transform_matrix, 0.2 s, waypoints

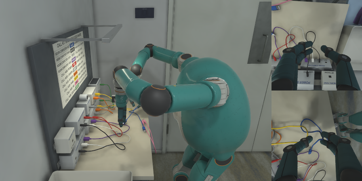R 359 -200 89, 0 0 -100, -95 30 0, 21, tips 0 -20 146, 12 19 147, -12 17 146. L 424 169 183, 3 0 -100, 0 100 0, 21, tips 0 20 145, 12 -19 146, -12 -18 146. Base. Camera 339 1010 682, 2 -93 -38, -100 -2 -1
right matrix: -0.304 -0.953 0.000 0.359 -0.953 0.304 0.000 -0.200 0.000 0.000 -1.000 0.089; gripper: 0.021; thumb: 0.000 -0.020 0.146; index: 0.012 0.019 0.147; middle: -0.012 0.017 0.146
left matrix: -0.999 0.001 0.034 0.424 0.001 1.000 -0.002 0.169 -0.034 -0.002 -0.999 0.183; gripper: 0.021; thumb: 0.000 0.020 0.145; index: 0.012 -0.019 0.146; middle: -0.012 -0.018 0.146
base: 0.000 0.000 0.000

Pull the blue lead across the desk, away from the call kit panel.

right matrix: -0.304 -0.953 -0.001 0.351 -0.953 0.304 0.001 -0.222 0.000 0.002 -1.000 0.089; thumb: 0.000 -0.021 0.146; index: 0.012 0.017 0.146; middle: -0.012 0.020 0.147
left matrix: -0.999 0.001 0.034 0.424 0.000 1.000 -0.001 0.169 -0.034 -0.001 -0.999 0.183
